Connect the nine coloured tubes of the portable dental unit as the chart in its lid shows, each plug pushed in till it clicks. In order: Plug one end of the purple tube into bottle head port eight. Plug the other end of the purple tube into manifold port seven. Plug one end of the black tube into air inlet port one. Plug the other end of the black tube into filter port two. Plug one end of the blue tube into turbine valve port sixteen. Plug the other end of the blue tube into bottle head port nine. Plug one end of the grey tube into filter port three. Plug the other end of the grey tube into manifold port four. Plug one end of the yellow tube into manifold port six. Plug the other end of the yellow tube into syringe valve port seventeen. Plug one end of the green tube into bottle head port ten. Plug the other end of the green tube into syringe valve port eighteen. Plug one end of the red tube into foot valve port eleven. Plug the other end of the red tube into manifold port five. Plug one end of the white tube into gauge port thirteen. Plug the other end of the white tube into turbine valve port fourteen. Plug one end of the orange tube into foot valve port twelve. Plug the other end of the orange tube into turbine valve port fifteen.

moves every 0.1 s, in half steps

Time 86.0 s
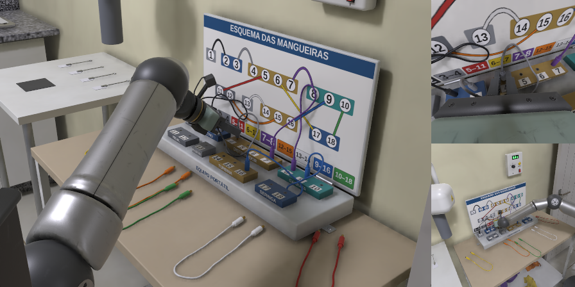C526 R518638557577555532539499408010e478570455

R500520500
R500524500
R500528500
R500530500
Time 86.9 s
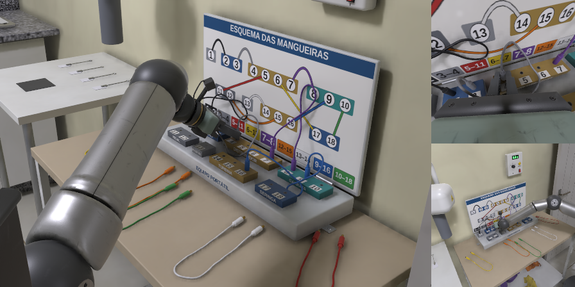C526 R518639557578554532539499408010e478571456

hold
R500502500498500501513
hold
hold
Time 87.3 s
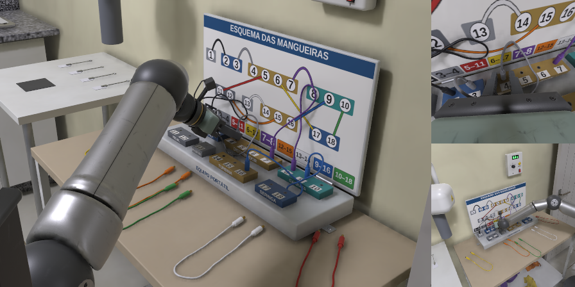C526 R518640557577555532539499408023e478571456

R500500500
R496492498
R486480495
R472466494
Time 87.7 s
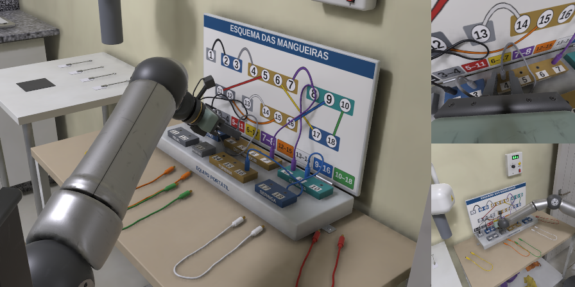C526 R517638557577555532539499408023e478569455

R460458490e490472490
R445454491505504506500
R432456494509508515500
R413462499515512529500
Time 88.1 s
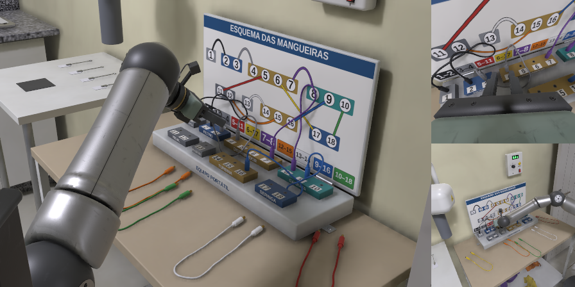C526 R505628555575558532536504407023e474562452

R397472504522518541500
R386482507525524549500e486492501
R382492510523528553500e486504508
R384500513520532553500e479512511
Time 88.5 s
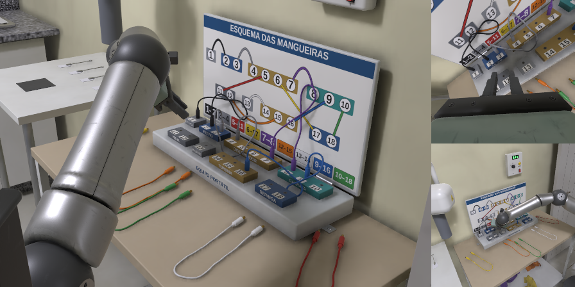C526 R480623556556576532513530406023e470560452

R381504513517534552500e475518517
R381508513513534553500e475524520
R386512512510536553500e473528521
R383516512506538551500e467536520
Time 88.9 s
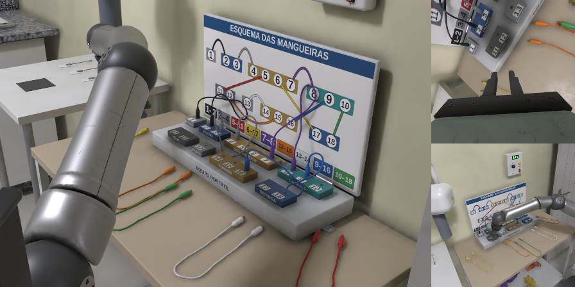C526 R454625559531591529473538411023e464565456

R383522512503538550500
R387530511501538550500
R390538511498540550500
R400548511494538545500
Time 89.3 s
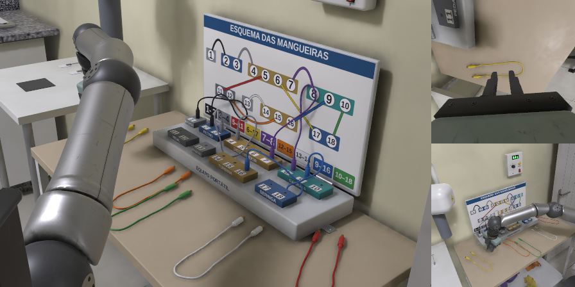C526 R428631561502597525436521426023e456574461

R416562509492532539500
R438568508493524530500
R459568506496514518500
R477562503
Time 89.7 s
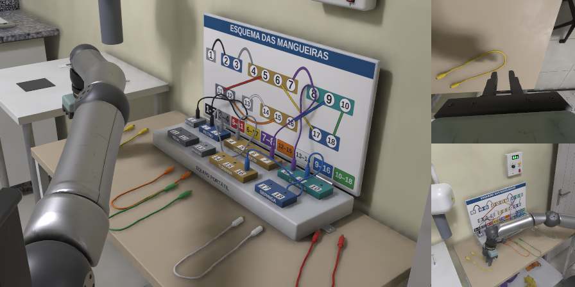C526 R414645563485597521421501439023e450586465

R488552501
R496542501500500500500
R500534500
R500526500e508516501
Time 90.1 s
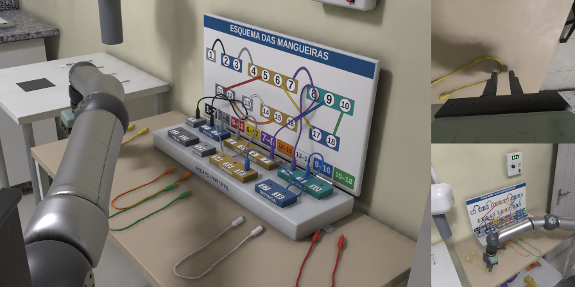C526 R412655563484597521420500440023e450590466

R502520499
R500514500500500500476
hold
R500502500
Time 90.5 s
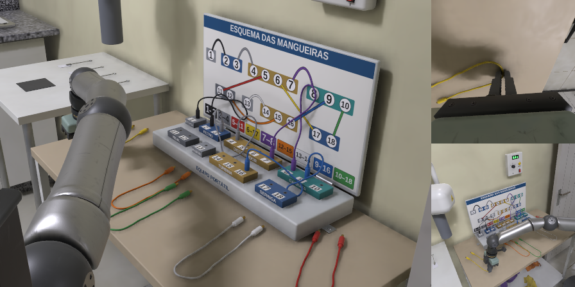C526 R412658563484597521420500440003e451592466

hold
hold
hold
R503492490
R504482479
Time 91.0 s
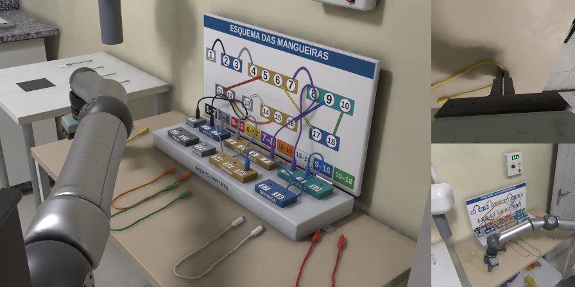C526 R412658562485597521420500440003e452591466

R508476461500492500500
R510482444500480500500
R514486429497466500500
R514490416497454500500
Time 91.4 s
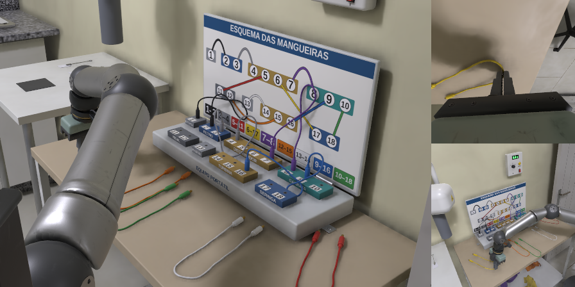C526 R415654551482597518430501428003e466578461

R516496412498448501500e578466470
R517498414498448501500e574480471
R513504425498456501500e560486474
R511510436498466501500e547492479
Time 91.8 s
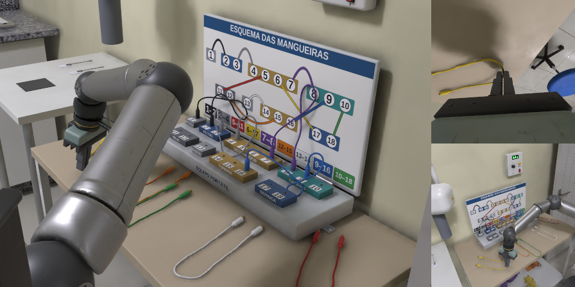C526 R418653532477597511461501408003e481572455

R509518455500480500500
R506520472500492500500
R502512486
hold
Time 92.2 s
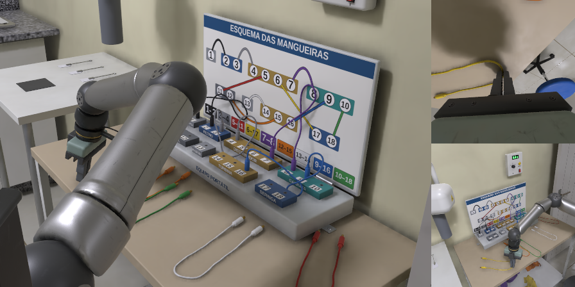C526 R419657525475597508469500405003e486571452

R500500500
hold
R500500500500500500521
hold
hold
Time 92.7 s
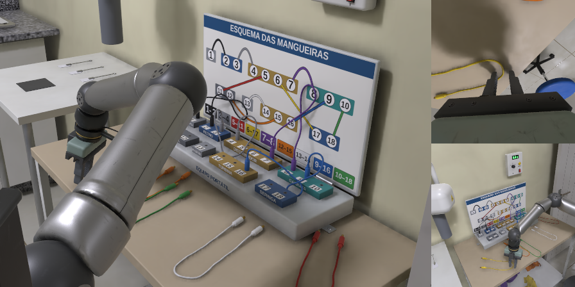C526 R419657525475597508469500405024e486571452

hold
R500498500500500500504
R503486500
R506470501
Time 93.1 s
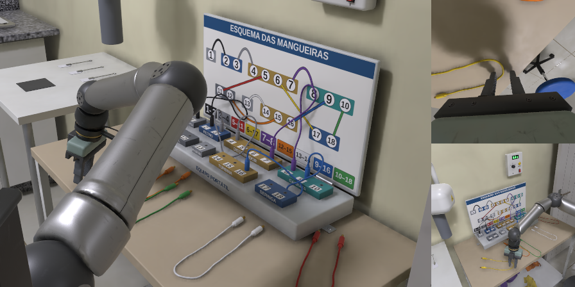C526 R420656525475597508469500405028e486570452

R510452503
R512444509506492498500
R516448518524470489500
R518454529541450481500e509468478
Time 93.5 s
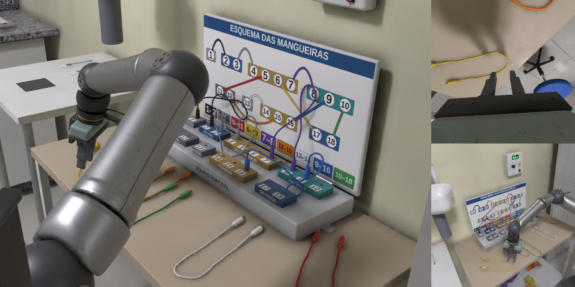C526 R422646527477597511475505403028e487564448

R519470541546440472500e505476484
R521486550549436465500e495482491
R516494553548436458500e488482494
R519496554546438452500e482484499
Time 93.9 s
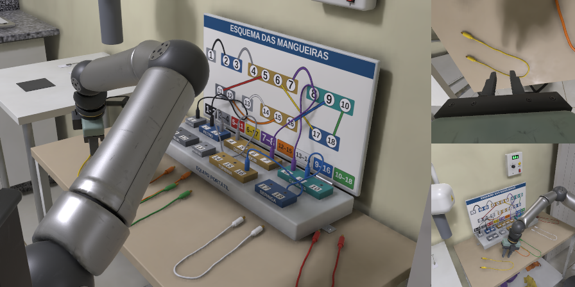C526 R427640537489591541532542415028e487560446

R518498557543440447500e474484502
R520498555542442443500e468484504
R517500555538446438500e463490508
R517502555536452435500e461498515
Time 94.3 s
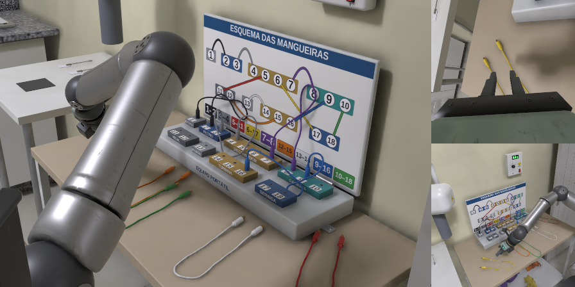C526 R431640550502576565581537454028e480557447

R517506555532456433500e460508520
R517510552527464436500e463518524
R513518546517478457500e474528525
R508520537508492481500
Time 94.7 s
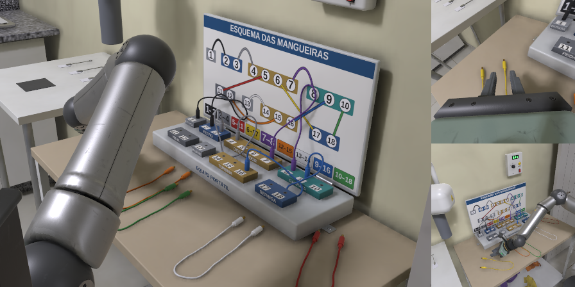C526 R434642561512559580599502483028e473561452

R506514521504498495500
hold
hold
hold
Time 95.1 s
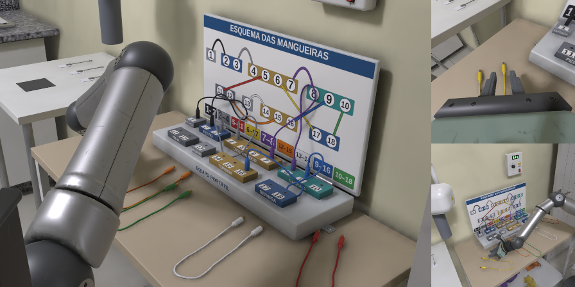C526 R435643564513557581599500484028e472563453

R501506512500500500495
R504512525
R507522535500502500500
R509526541
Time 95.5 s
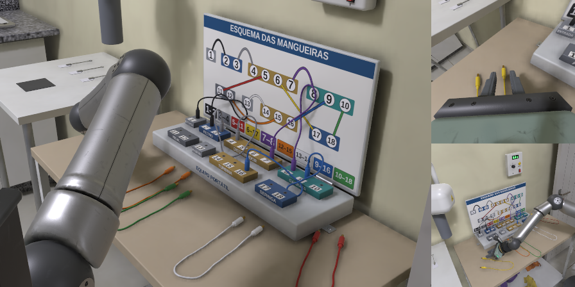C526 R436647570513557581599500484028e471567456

R506536541
R506540534
R505536519
R500528507e502526509
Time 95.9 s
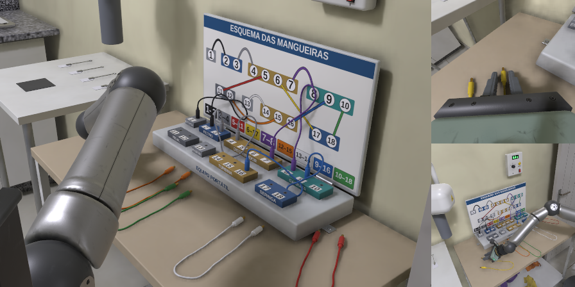C526 R437655576513557581599500484023e468576460

R501514502e504516505
Re501504502
hold
R499500498500502500477
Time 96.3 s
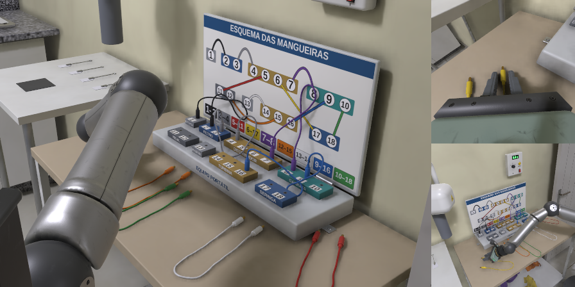C526 R437656576514557581599500483023e468577461

hold
R500500500500500500500
hold
hold
hold
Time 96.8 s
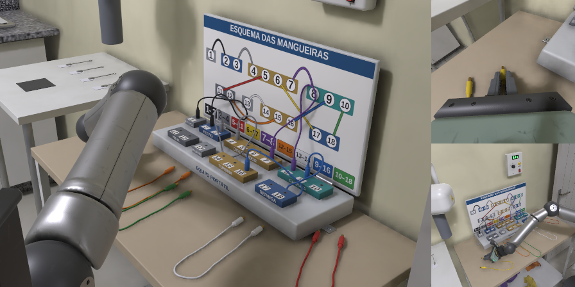C526 R437656576514557581599500483010e468577461

R500482500
R500462500
R502446496
R505434494500502503500e511460481
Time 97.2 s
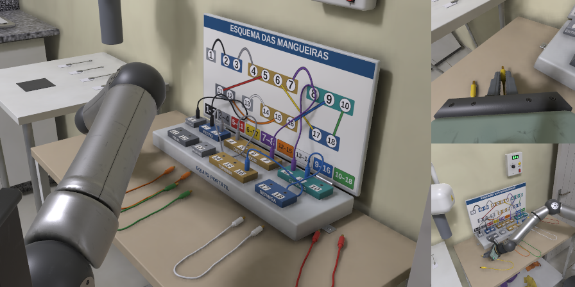C526 R437651576514557581599500483010e468572459

R512422486500510513500e520452474
R522418476501522524500e524444466
R535422460503538543500e535442460
R546436445502550559500e546444452
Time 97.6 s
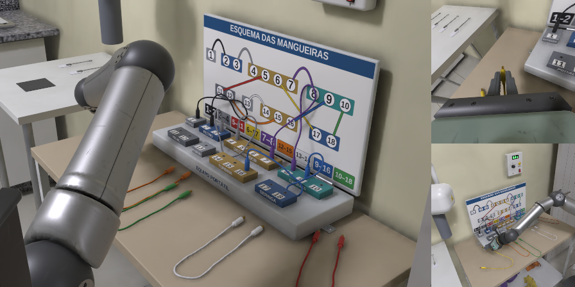C526 R442631570516559579592520467010e474561452

R554452433503558563500e551448448
R558466428504560565500e550454447
R561478425506562564500e549458445
R564486426506564561500e546462445
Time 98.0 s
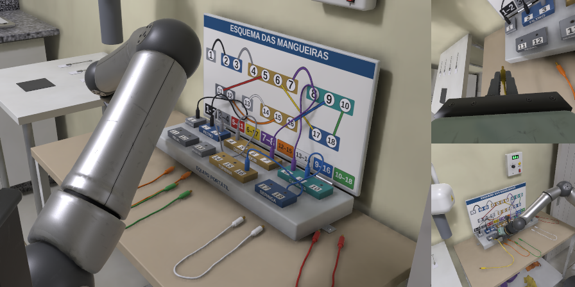C526 R454623554520565573549558435010e485550439

R565490427508566560500e543466444
R569492429508566560500
R575494430509566558500
R578494435511568557500
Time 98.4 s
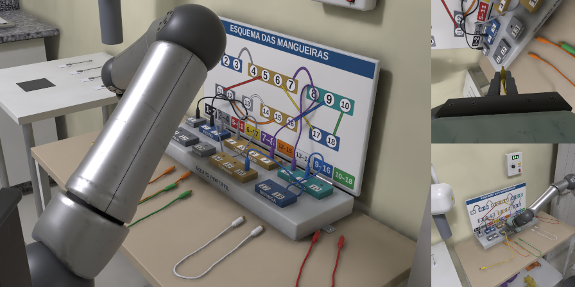C526 R469621538525570567484571431010e494542426

R582496442511570554500e536484445
R585496450511570554500e537490449
R591496461513570553500e531494456
R595494472515572549500e529500465
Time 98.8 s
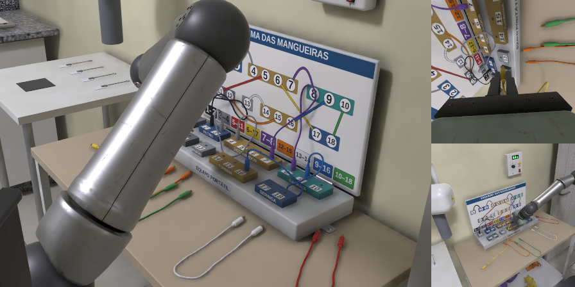C526 R486619528528575560432560458010e501539414

R597496491515572546500e528510481
R599496504515574546500e528520494
R597498518517574545500e526528510
R592502531519572541500e521536524
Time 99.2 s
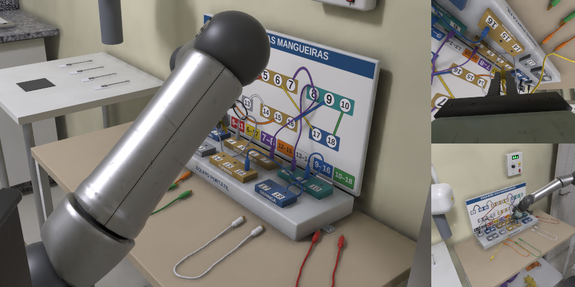C526 R510618527532579551405526519010e508543413

R586512540517566535500e518542537
R580522542515558529500e516548541
R562532535511538517500
R544542527506520508500
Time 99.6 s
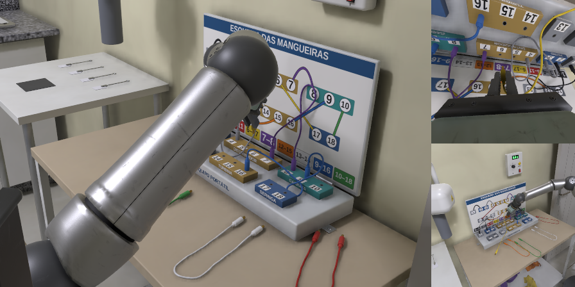C526 R527623536535582545419502559010e511553421

R525542516
R513538507
R502522503
R501508502500500500500
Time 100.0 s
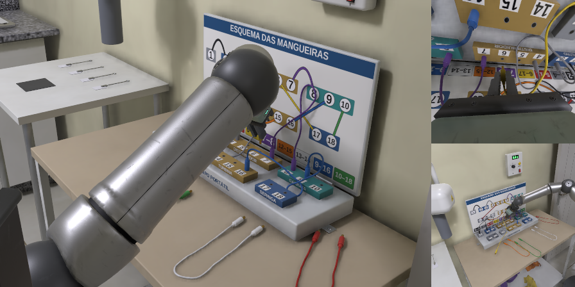C526 R531631538535582545421500562010e512558425

hold
hold
R499510498
R499520498
